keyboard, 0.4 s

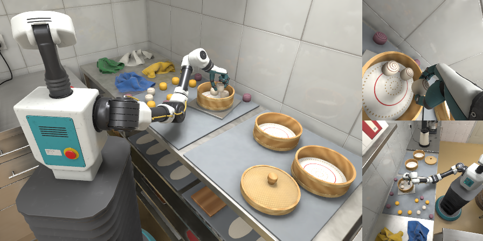R 215 612 1181, 22 96 -15, 87 -13 47, 38, tips 15 19 124, 24 73 125, 6 72 125, -10 42 58, -21 41 53. Base. Camera 759, 1 58 82, 100 -1 0

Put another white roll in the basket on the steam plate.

> d10 f9 s7 e1 x15
